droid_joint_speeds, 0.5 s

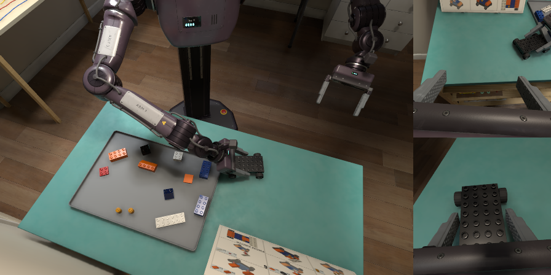R joints 65 26 -87 77 -33 9 -125, 566 77 31, 17 76 -62, 98 -21 0, 72. L joints 22 113 -43 114 -12 25 -96, 494 391 199, 61 -46 -64, -61 -80 0, 110. Torso joints 680. Base. Camera 883 -130 807, -50 10 -86, 20 98 0

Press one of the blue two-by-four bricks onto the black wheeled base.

[0.06, 0.07, 0.05, 0.14, -0.07, -0.04, 0.09, 0.35, 0.00, 0.00, 0.00, 0.00, 0.00, 0.00, 0.00, 0.00, 0.000, 0.000, 0.000, 0.000]
